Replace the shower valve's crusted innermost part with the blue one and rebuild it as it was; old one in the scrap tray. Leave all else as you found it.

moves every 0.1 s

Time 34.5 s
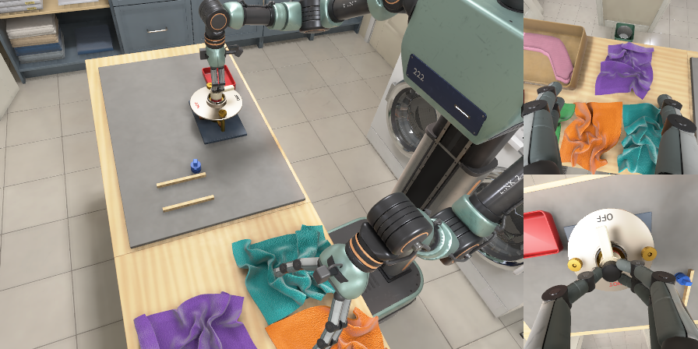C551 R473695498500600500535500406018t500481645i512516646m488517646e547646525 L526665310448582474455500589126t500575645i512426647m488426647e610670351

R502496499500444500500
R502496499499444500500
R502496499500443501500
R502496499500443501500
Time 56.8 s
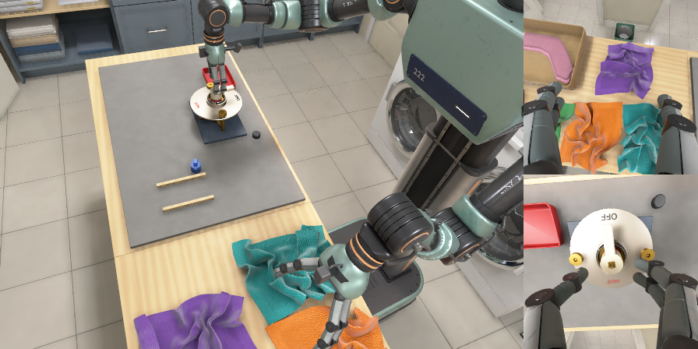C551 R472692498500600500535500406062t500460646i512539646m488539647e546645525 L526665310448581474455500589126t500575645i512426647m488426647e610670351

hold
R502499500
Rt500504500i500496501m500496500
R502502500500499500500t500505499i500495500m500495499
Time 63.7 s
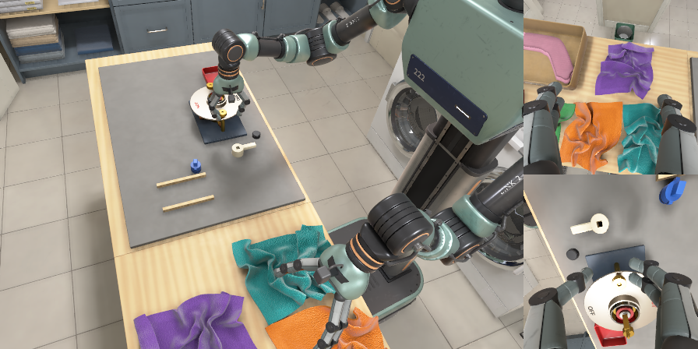C551 R484701473500600500401500488049t500467645i512533647m488533647e552662509 L526665310448581474455500589126t500575645i512426647m488426647e610670351

R491492515500553501500
R492494514500552501500
R494496512500550500500
R495497510500547500500
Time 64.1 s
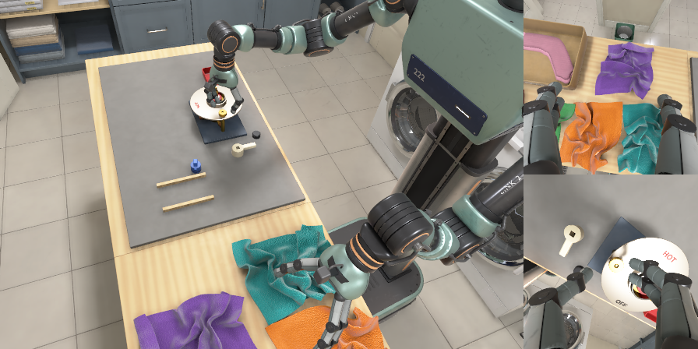C551 R480699479500600500418500557049t500467645i512533647m488533647e550658514 L526665310448581474455500589126t500575645i512426647m488426647e610670351

R497498507500537500500
R498498504500526501500
R500498502500514501500
hold
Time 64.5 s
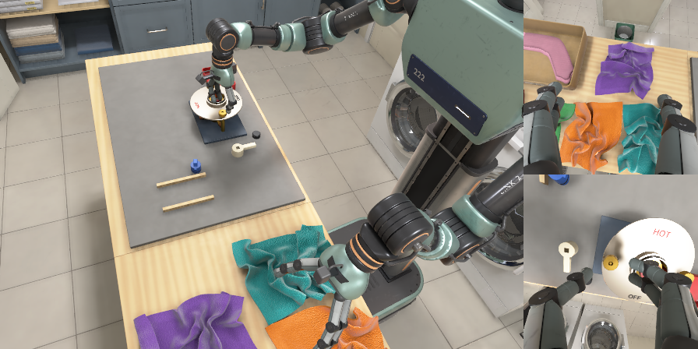C551 R479699481499600500441500581049t500467645i512533647m488533647e550656515 L526665310448581474455500589126t500575645i512426647m488426647e610670351

hold
hold
R501502500t500504501i500495500m500495500
R501505500
R501508500t500505500i500495500m500495500
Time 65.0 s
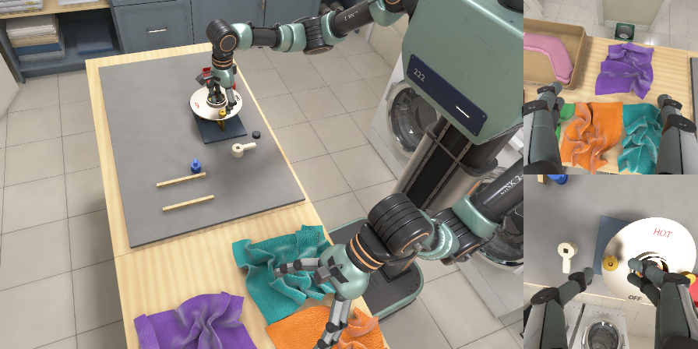C551 R479700481499600500441500580044t500469646i512530647m488530647e550657515 L526665310448581474455500589126t500575645i512426647m488426647e610670351

R502510500500499499500t500506500i500495500m500494500
R502512500t500506500i500495500m500494500
R501511499500500500500t500505500i500495500m500495500
R501509500t500505500i500495500m500494500
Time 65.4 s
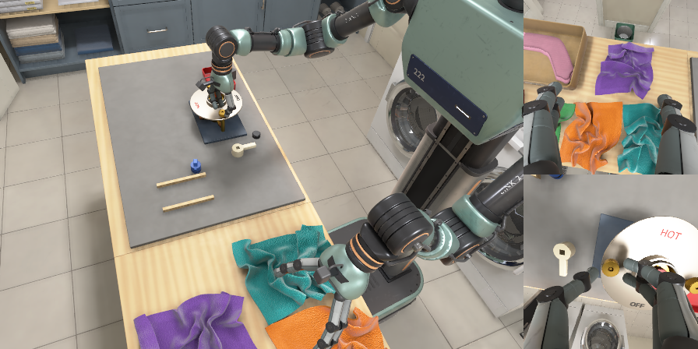C551 R479705481501600500440500580032t500475646i512525647m488524647e551659513 L526665310448581474455500589126t500575645i512426647m488426647e610670351

R501506500t500506500i500495500m500494500
R502503500i500495500m500494500
Rt500505500i500495500m500494500
Rt500500499i500495500m500494500
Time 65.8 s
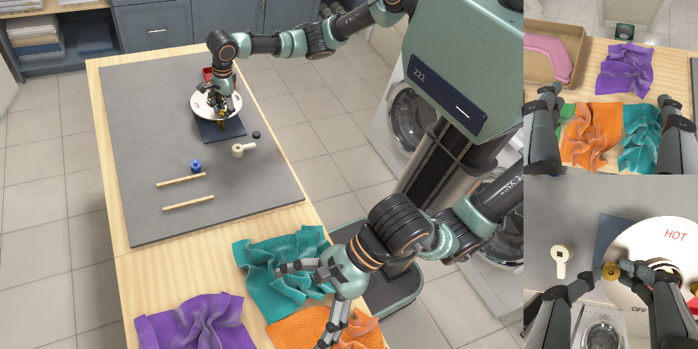C551 R479707481500600500440500580021t500480646i512519647m488517647e551659513 L526665310448581474455500589126t500575645i512426647m488426647e610670351

Ri500495500m500494500
Ri500495500m500499500
Ri500495500m500500499
Rt500505499i500497499m500494498
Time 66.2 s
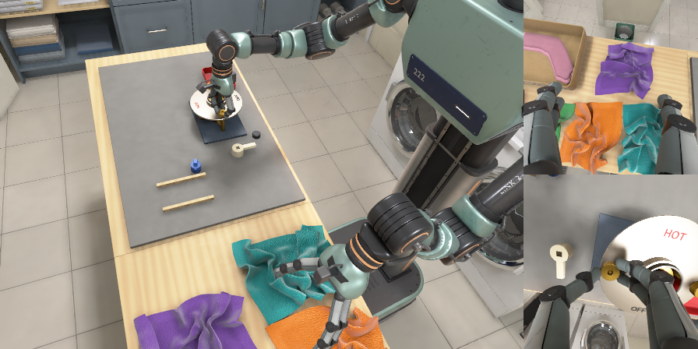C551 R479707481500600500440500580020t500478645i512515647m488516647e551659513 L526665310448581474455500589126t500575645i512426647m488426647e610670351

R501499499500498500500t500514495i500491496m500487495
R501499499500496500500t500519493i500487494m500483494
R502498499500489500500
R502498500500480500500
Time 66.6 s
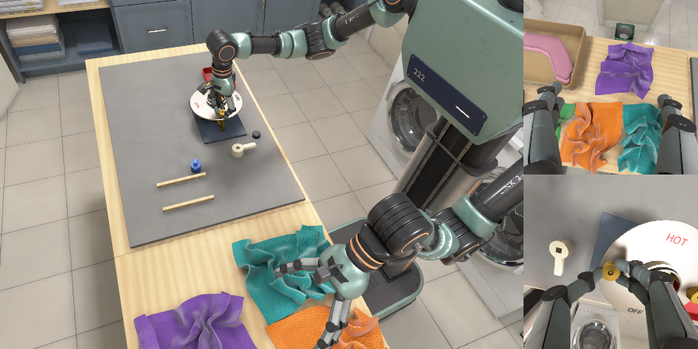C551 R479707481500600500434500576015t500481645i512514646m488513647e551659513 L526665310448581474455500589126t500575645i512426647m488426647e610670351

R501498500500465500500i500487495
R501498500500451500500
R501497499500445501500
R501497499500442500500
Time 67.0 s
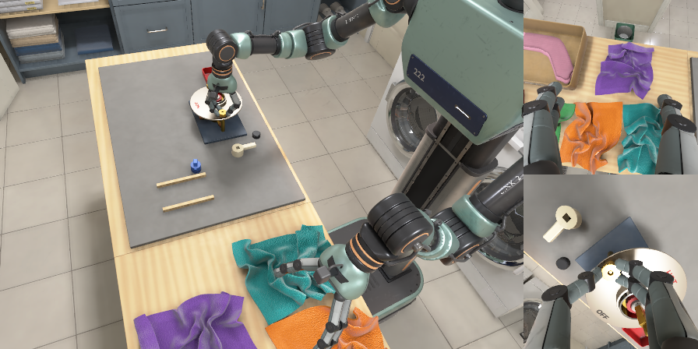C551 R479707481500600500403500523015t500481645i512514646m488513647e551659513 L526665310448582474455500589126t500575645i512426647m488426647e610670351

R502497499500442500500
R502497499500441500500
R502497500499442500500t500518492i500486494
R502497500500441500500t500520491i500484493m500483493
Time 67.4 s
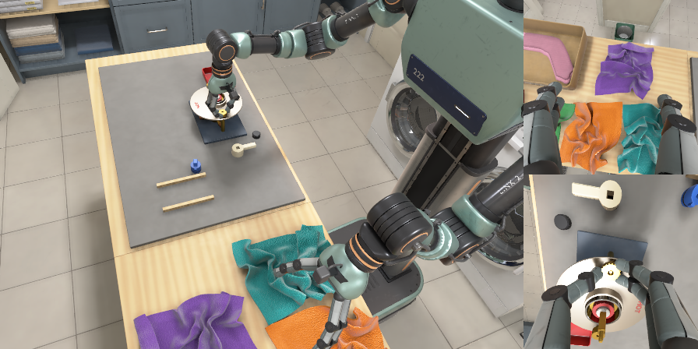C551 R479707481500600500423500436015t500481645i512514646m488513647e552659513 L525665310448582474455500589126t500575645i512426647m488426647e610670351

R502497500500441500500t500522489i500483492m500481491
R502496499500442500500t500523489i500482492m500480491
R502496499500443500500
R502496500500441500500
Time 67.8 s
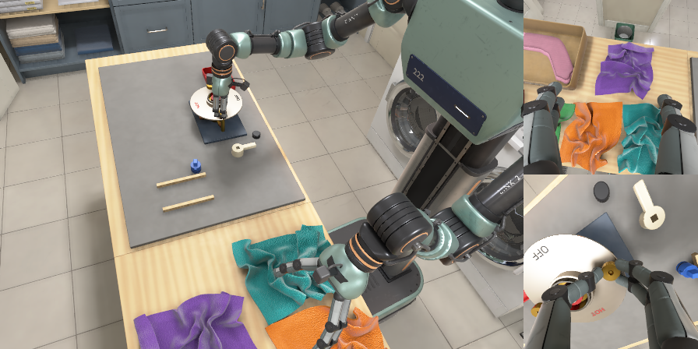C551 R479707481500600500495500400014t500482645i512513646m488513647e551659513 L525665310448582474455500589126t500575645i512426647m488426647e610670351

R502496500500441500500
R502496500500442500500
R502496500500443501500
R502496500500443501500
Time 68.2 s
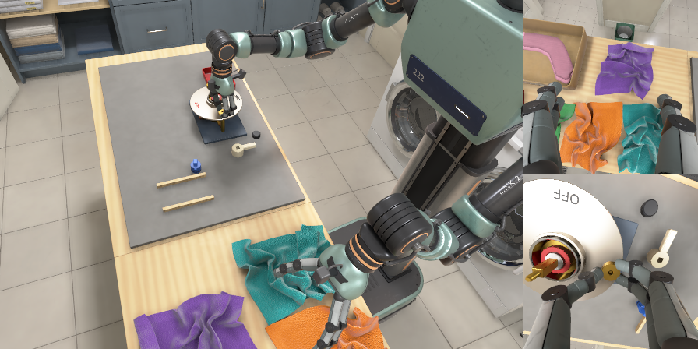C551 R479707481500600499571499429014t500482645i512513646m488513647e551659513 L526666310448582474455500589126t500575645i512426647m488426647e610670351

R502495500500441501500
R502495500501442500500
R502495500501441500500
R502495500500446500500
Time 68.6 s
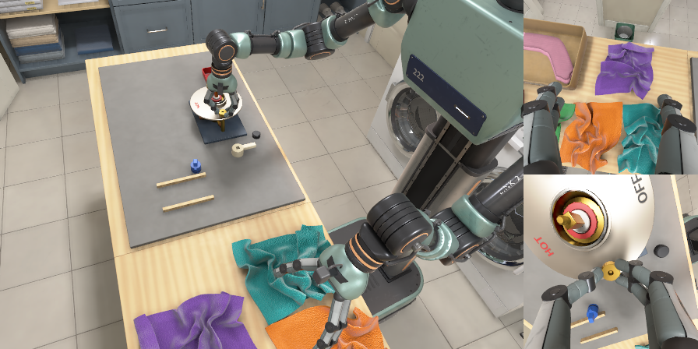C551 R479707481501600500600499503014t500482645i512513646m488513647e551659513 L525666310448582474455500589126t500575645i512426647m488426647e610670351

R502495500500465501500
R502495500500485501500
hold
hold
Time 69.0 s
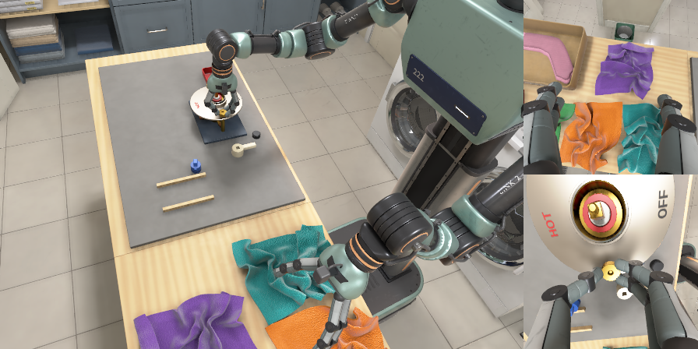C551 R479707481500600500597500525014t500482645i512513646m488513647e552659513 L525666310448582474455500589126t500575645i512426647m488426647e610670351

R501497500500502500500t500518493i500486494m500485494
R501499500500504500500t500506498i500495498m500495498
R502498500500513500500t500499500i500501500m500501500
R502498500500524500500t500498500i500502500m500502500
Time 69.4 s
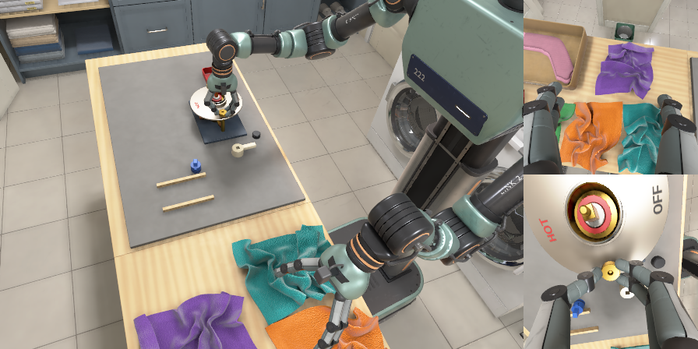C551 R479707481500600500598500518016t500481645i512514646m488514647e551659513 L526665310448581474455500589126t500575645i512426647m488426647e610670351

R501498500500538500500t500497500i500503500m500503500
R501499500500549500500t500496500i500504500m500504500
R501498500500555500500t500494500i500509500m500509499
R502498500500557500500t500496500i500509500m500507499
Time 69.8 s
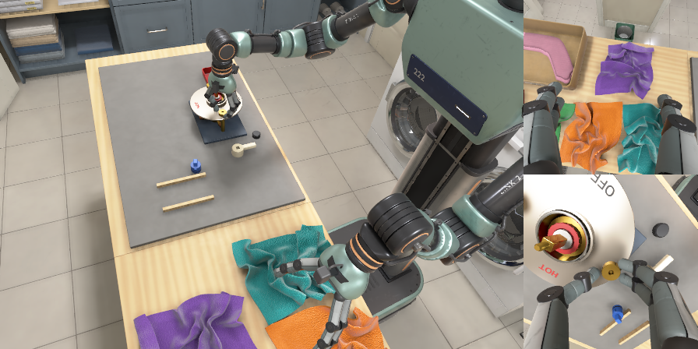C551 R479707481500600500589500455025t500476645i512518647m488519647e551659513 L526666310448582474455500589126t500575645i512426647m488426647e610670351

R502498500500556500500t500500501i500505500
R502499500500557500500t500501500m500502500
R501499500500557500500
R501499500500556500500
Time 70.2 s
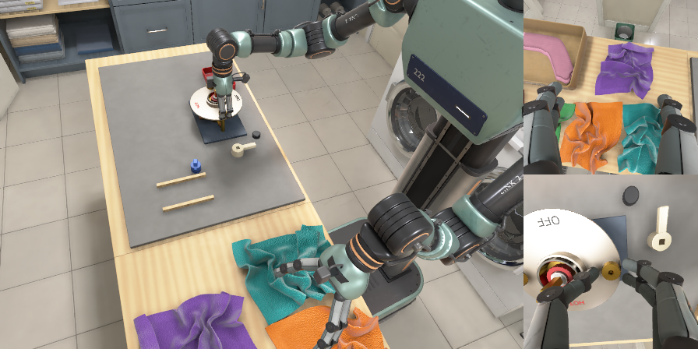C551 R479707481500600500520500402031t500475645i512524647m488524646e551659513 L526665310448581474455500589126t500575645i512426647m488426647e610670351

R501499499500557500500
R502499499500556500500
R502498500500556500500
R501498500500556500500
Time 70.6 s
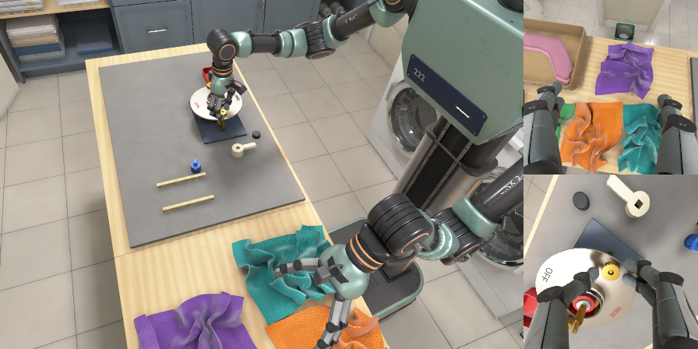C551 R479707481500600500443500418031t500475645i512524647m488524646e551659513 L526666310448581474455500589126t500575645i512426647m488426647e610670351

R501498500500556500500
R501499500500556500500
R502499500500557500500
R502499500500557500500
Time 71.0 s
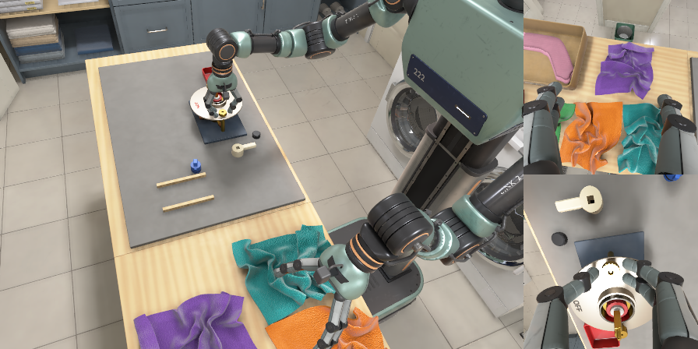C551 R479707481500600500404500473031t500475645i512524647m488524646e551659513 L526666310448581474455500589126t500575645i512426647m488426647e610670351

R501499500500557500500
R501498500500556500500
R501498499500555500500
R502499500500556500500
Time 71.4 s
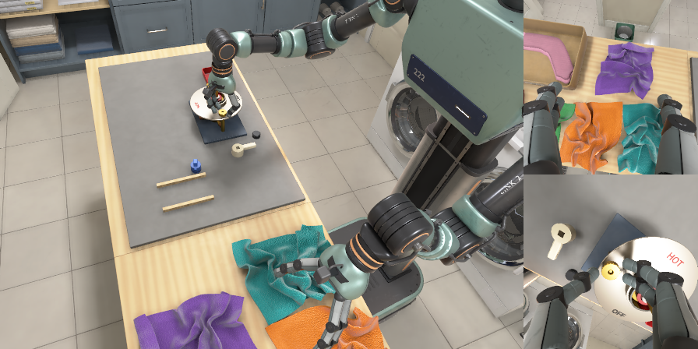C551 R479707481500600500419500559031t500475645i512524647m488524646e551659513 L526665310448581474455500589126t500575645i512426647m488426647e610670351

R501499500500556500500
R501499500500557500500
R501499500500557500500
R502499500500555500500
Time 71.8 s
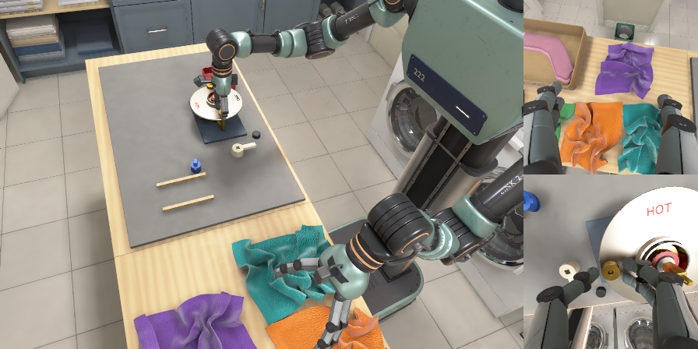C551 R479707481500600500487500599031t500475645i512524647m488524646e551659513 L526665310448581474455500589126t500575645i512426647m488426647e610670351

R502499500501556500500
R501500500501557500500
R501500499500556500500
R501499499500552500500
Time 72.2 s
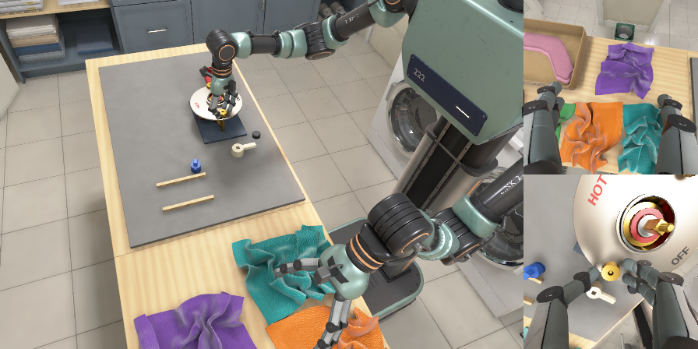C551 R479707481500600500562500579031t500475645i512524647m488524646e551659513 L526666310448581474455500589126t500575645i512426647m488426647e610670351

R502499500500535500500
hold
R501499500500502501500
hold
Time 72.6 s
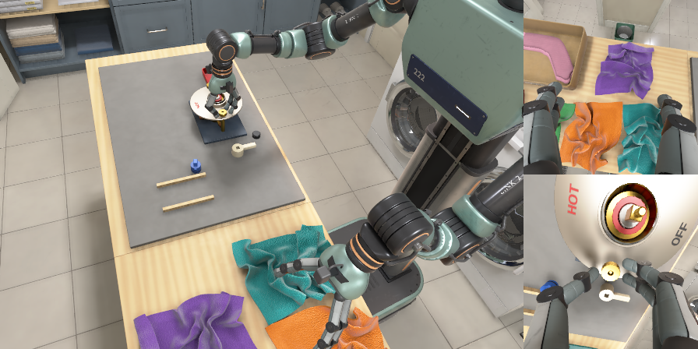C551 R479707481500600500577500564031t500475645i512524647m488524646e551659513 L526665310448581474455500589126t500575645i512426647m488426647e610670351

hold
Rt500503500i500496500m500496500
R502499500500499500500t500504500i500495500m500495500
R502499500500498500500i500495500
R502498500500498500500t500504500i500495500m500495500
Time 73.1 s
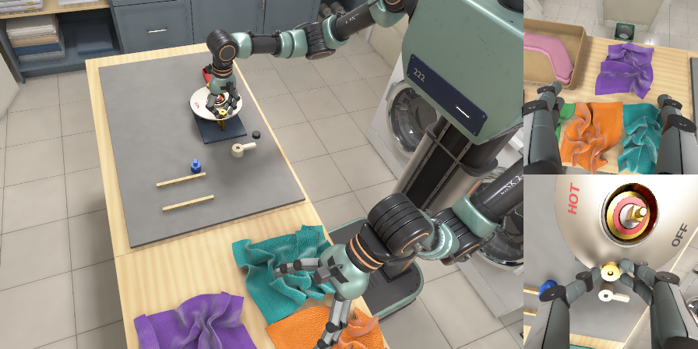C551 R479707481500600500576500565023t500479645i512519647m488519646e552659513 L526665310448581474455500589126t500575645i512426647m488426647e610670351

R502498500500497500500t500504500i500495500m500495500
R501498500500496500500t500499500i500495500m500495500
R501499500500490500500t500499500i500495500m500495500
R502499500500481500500i500500499m500495500
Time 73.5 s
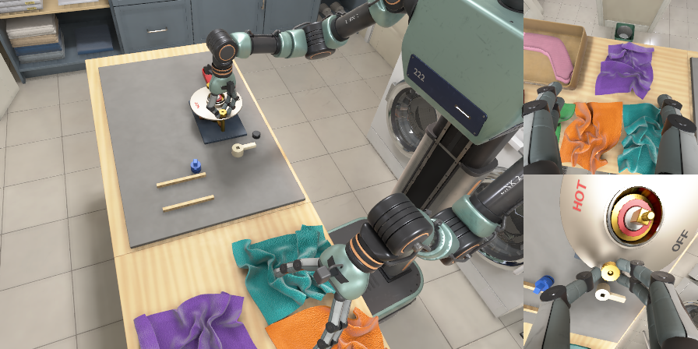C551 R479707481500600500568500573019t500479645i512515647m488515647e551659513 L526665310448581474455500589126t500575645i512426647m488426647e610670351

R502499500500465500500t500504499i500497499m500498499
R501498500500452500500t500511497i500493497m500495497
R500498500500446500500t500515494i500489496m500492496
R501498500500444500500t500512496i500492497m500493497
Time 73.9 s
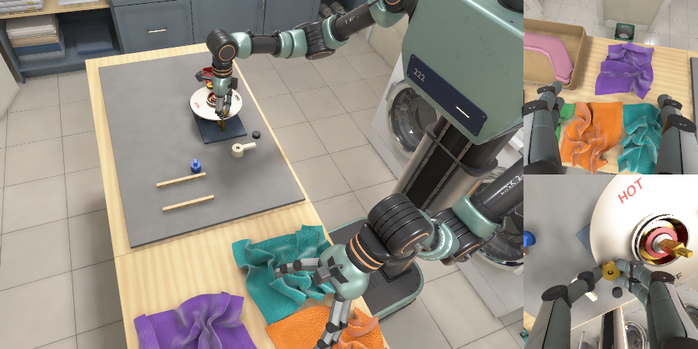C551 R479707481501600500518500598016t500481645i512514646m488513646e551659513 L526666310448582474455500589126t500575645i512426647m488426647e610670351

R501498500500443501500i500491497
R501498500500443501500t500511496m500492497
R501497500500443500500t500512496i500490497
R501497499500443500500
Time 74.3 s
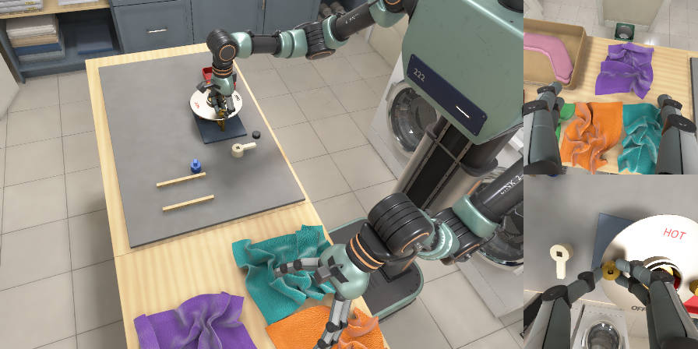C551 R479707481500600500441500581015t500481645i512514646m488513646e552659513 L526665310448581474455500589126t500575645i512426647m488426647e610670351

R501497499500444500500t500513495i500490496m500492497
R502497499500443500500m500491497
R502497499500444500500t500514494i500488495m500490496
R502497499500444500500t500515494
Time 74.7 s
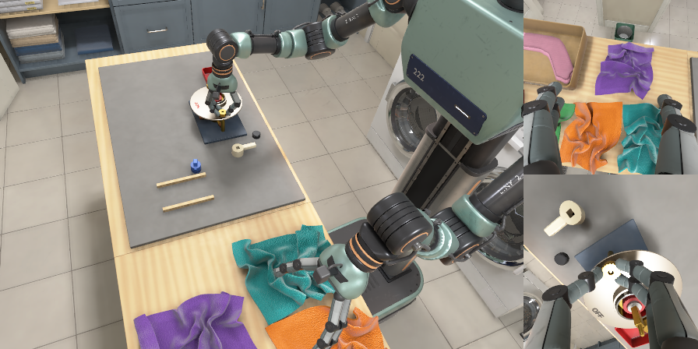C551 R479707481500600500400500504015t500482645i512514646m488513646e552659513 L525665310448582474455500589126t500575645i512426647m488426647e610670351

R502497499500443500500m500489496
R502497499500442500500
R502497499500443500500
R502497499500443500500
